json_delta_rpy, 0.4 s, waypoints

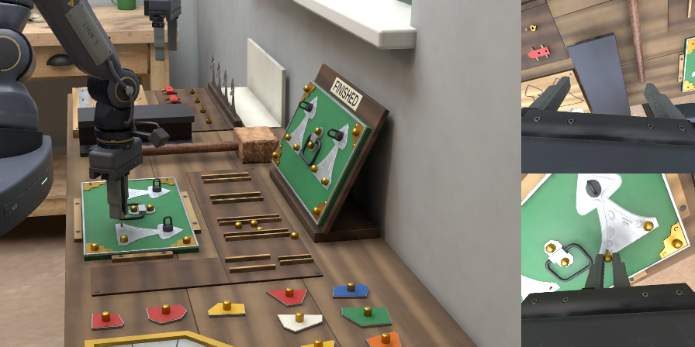R 355 -49 38, 0 -1 -100, -19 -98 1, 12. L 330 451 228, 0 0 -100, 0 -100 0, 110. Base. Camera 775 -1411 590, -12 94 -32, 99 13 1

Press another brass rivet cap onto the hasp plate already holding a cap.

{"right": {"position": {"x": 1.2, "y": 0.1, "z": -15.8}, "rotation": {"roll": 0.0, "pitch": -0.1, "yaw": 0.0}, "grip": 0.00}, "base": {"forward": -0.1, "left": -0.1, "turn_left": 0.0}}
